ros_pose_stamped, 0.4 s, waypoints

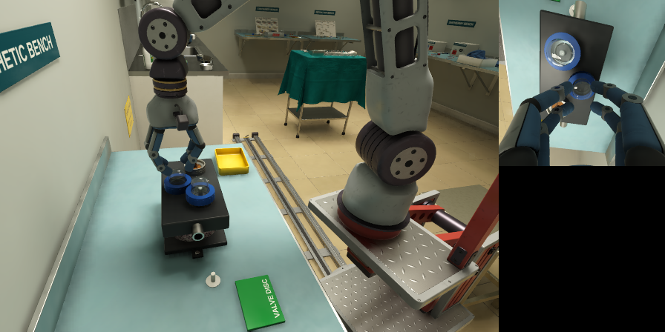R 747 -171 187, 1 -1 -100, 100 1 1, 25, tips 19 -20 147, 18 21 146, -18 21 146, -18 -21 146. Base. Camera 851 347 490, -41 -76 -51, -89 45 6
pose: {position: {x: 0.7469, y: -0.1711, z: 0.1870}, orientation: {x: 0.703, y: 0.711, z: 0.000, w: 0.006}}
gripper: {position: 0.0252}
thumb: {thumb_x: 0.0186, thumb_y: -0.0203, thumb_z: 0.1466}
index: {index_x: 0.0184, index_y: 0.0209, index_z: 0.1464}
middle: {middle_x: -0.0184, middle_y: 0.0210, middle_z: 0.1464}
ring: {ring_x: -0.0184, ring_y: -0.0209, ring_z: 0.1463}
base: {forward: 0.0000, left: 0.0000, turn_left: 0.000}

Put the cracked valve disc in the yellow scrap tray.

pose: {position: {x: 0.7404, y: -0.1809, z: 0.2102}, orientation: {x: 0.840, y: 0.542, z: 0.013, w: 0.028}}
gripper: {position: 0.0228}
thumb: {thumb_x: 0.0185, thumb_y: -0.0196, thumb_z: 0.1466}
index: {index_x: 0.0184, index_y: 0.0193, index_z: 0.1462}
middle: {middle_x: -0.0184, middle_y: 0.0198, middle_z: 0.1465}
ring: {ring_x: -0.0184, ring_y: -0.0191, ring_z: 0.1463}
